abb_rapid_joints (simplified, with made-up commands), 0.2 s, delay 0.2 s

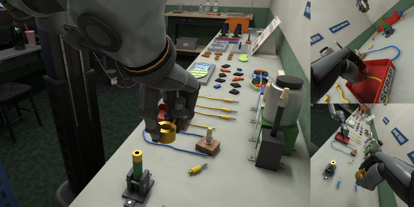R joints 72 39 -39 33 98 -95 -84, 686 -276 276, -1 -1 -100, -2 100 -1, 26, tips 17 26 123, 25 68 125, 6 69 124, -14 43 56. L joints -25 29 -34 112 -22 -15 34, 421 119 43, 39 -18 -90, -82 38 -43, 4, tips 16 -35 123, 25 -63 126, 6 -48 121, -14 -43 56. Torso joints 808. Base. Camera 881 -530 487, -57 68 -46, 76 65 0
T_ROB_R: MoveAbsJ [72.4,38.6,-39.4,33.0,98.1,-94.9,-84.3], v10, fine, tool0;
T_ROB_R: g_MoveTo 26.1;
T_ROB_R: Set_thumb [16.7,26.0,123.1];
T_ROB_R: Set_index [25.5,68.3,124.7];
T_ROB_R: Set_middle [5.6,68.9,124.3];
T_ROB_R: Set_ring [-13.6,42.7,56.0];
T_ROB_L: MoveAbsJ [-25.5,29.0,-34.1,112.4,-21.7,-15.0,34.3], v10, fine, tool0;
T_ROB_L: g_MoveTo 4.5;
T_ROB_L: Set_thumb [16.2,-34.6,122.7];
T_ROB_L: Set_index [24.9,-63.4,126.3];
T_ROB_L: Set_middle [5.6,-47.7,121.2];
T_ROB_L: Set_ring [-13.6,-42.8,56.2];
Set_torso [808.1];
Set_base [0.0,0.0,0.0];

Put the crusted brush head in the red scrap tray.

T_ROB_R: MoveAbsJ [72.0,39.0,-39.4,34.0,98.3,-94.8,-83.8], v20, fine, tool0;
T_ROB_R: g_MoveTo 11.7;
T_ROB_R: Set_thumb [21.3,59.7,109.2];
T_ROB_R: Set_index [24.4,50.1,118.7];
T_ROB_R: Set_middle [5.6,52.2,117.4];
T_ROB_R: Set_ring [-13.5,42.8,55.9];
T_ROB_L: MoveAbsJ [-27.1,31.4,-34.0,116.6,-21.2,-16.6,34.7], v100, fine, tool0;
T_ROB_L: g_MoveTo 25.7;
T_ROB_L: Set_thumb [16.1,-23.1,123.3];
T_ROB_L: Set_index [26.0,-71.3,125.1];
T_ROB_L: Set_middle [5.6,-66.7,123.8];
T_ROB_L: Set_ring [-13.6,-41.8,60.7];
